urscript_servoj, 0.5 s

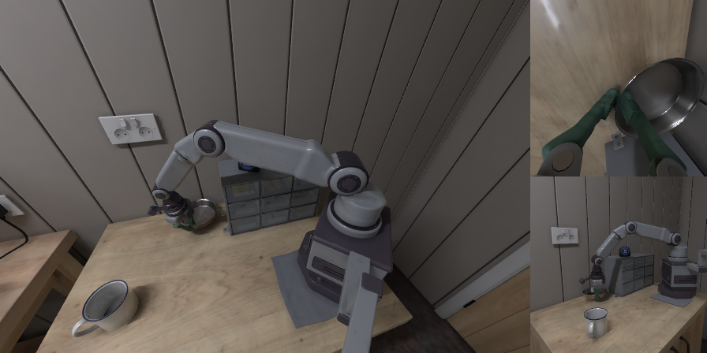R joints -20 73 65 -18 43 17, 507 133 35, 7 -20 -98, 27 -94 21, 3. Camera 43 383 565, 40 -72 -57, -87 -48 0
servoj([-0.3445, 1.2788, 1.1410, -0.3159, 0.7489, 0.2946])
rq_move(246)

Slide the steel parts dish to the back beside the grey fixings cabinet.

rq_move(179)
